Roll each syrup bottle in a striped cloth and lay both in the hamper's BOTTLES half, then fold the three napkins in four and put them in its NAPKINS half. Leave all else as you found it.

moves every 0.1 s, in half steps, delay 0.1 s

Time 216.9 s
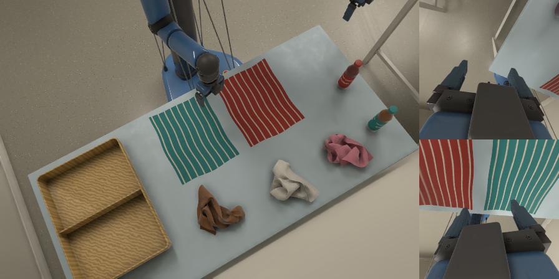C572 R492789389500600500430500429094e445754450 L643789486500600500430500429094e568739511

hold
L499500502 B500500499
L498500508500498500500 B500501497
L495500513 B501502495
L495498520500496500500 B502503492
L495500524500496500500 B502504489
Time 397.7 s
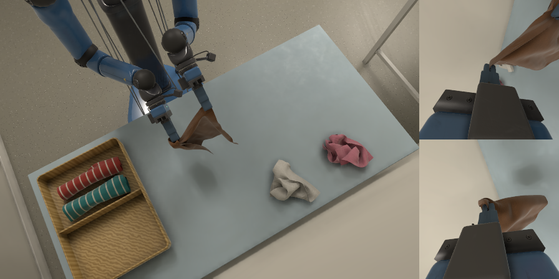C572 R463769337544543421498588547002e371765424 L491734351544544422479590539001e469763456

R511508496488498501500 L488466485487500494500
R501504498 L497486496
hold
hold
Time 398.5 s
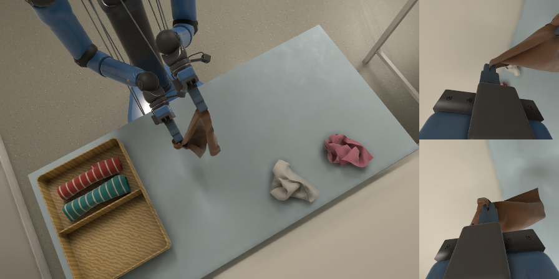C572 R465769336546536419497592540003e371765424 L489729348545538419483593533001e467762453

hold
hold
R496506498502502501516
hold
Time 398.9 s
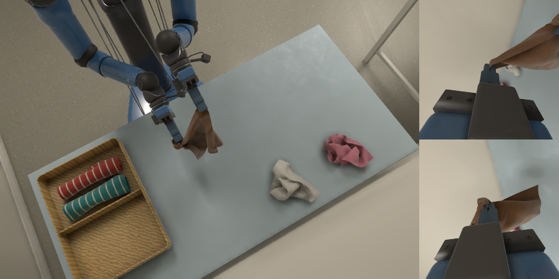C572 R465769336546536419498592539003e371765424 L489729348545538419483593533001e467762453

hold
hold
hold
hold
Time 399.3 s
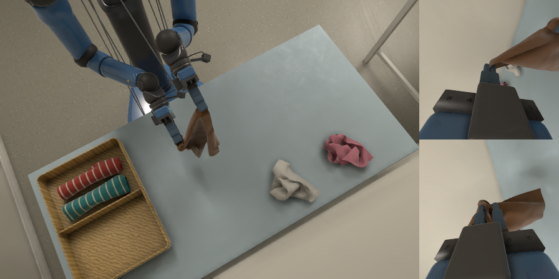C572 R465770336546537419497592540019e371765424 L489729348546537419482593532001e467762453

R500498500500500500518
hold
hold
hold
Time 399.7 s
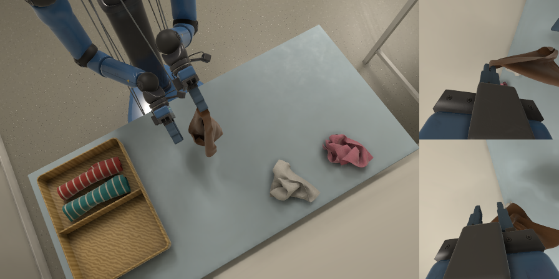C572 R465770336546537419497592540037e371765424 L489729348546537419482593532001e467762453

R496496504
R487492512
R478488521
R471484526
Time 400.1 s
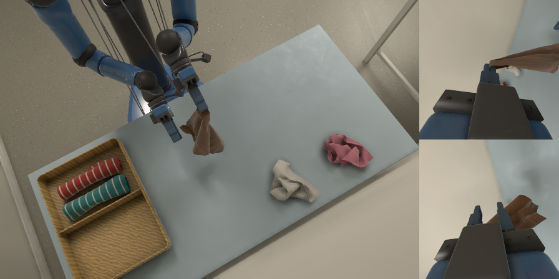C572 R463769337545537419497591540037e370765425 L489729348545537419482593533001e467762453

R471486526
R475488523
R479492519498498504500
R485496512494496508500
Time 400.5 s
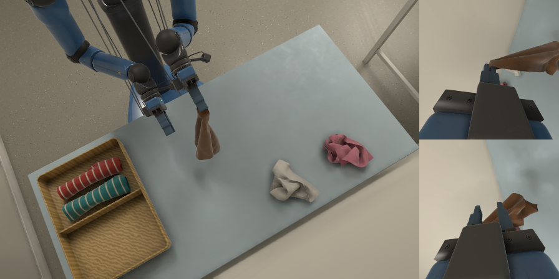C572 R457766343546537419497592540037e363764428 L489729348545537419482593533001e467762453

R489500508489494512500
R492500507486492515500
R492500507486492515500
R492502507485490517500
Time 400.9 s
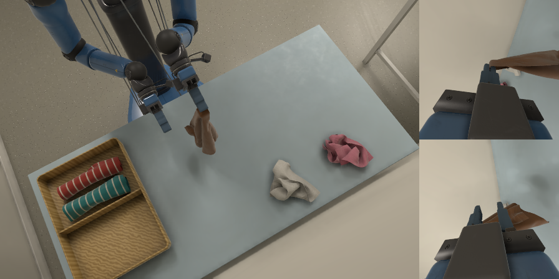C572 R455766345546534418486594532037e359763430 L489729348545537419482593533001e467762453

R490504506483490521500
R492502507481490520500
R494502508481490520500
R494504508480488521500
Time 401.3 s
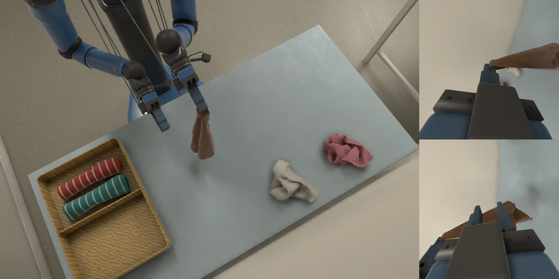C572 R453767346548530418471594517037e356762432 L489729348545537419482593533001e467762453

R493504505479488523500
R493504505478488525500
R495504506478486525500
R495502506478486525500
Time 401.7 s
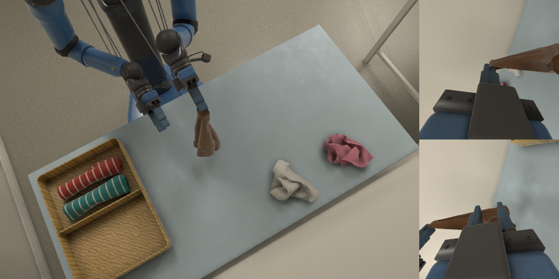C572 R452768348551526418453588499037e352761434 L489729348545537419482593533001e467762453

R493504505478488525500
R495504506477488524500
R495504506476486526500
R496504504478486527500
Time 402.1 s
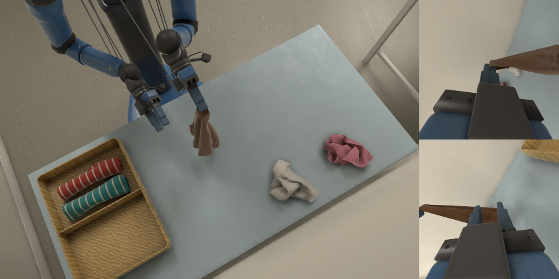C572 R450769349555521419437574476037e349759437 L489729348545537419482593533001e467762453

R496504504478486525500
R496504504477486524500
R496506504477488524500
R496506507478488525500
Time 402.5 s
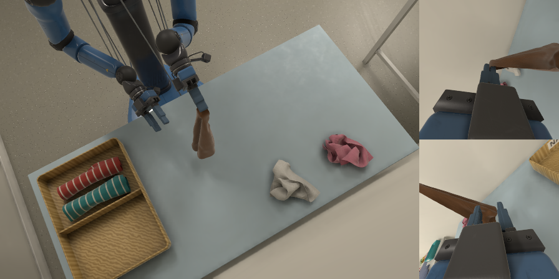C572 R449770350559518422428555458037e347758440 L489729348545537419482593533001e467762453

R497504505478488525500
R498504504479488523500
R497504505480488521500
R497504505480488521500
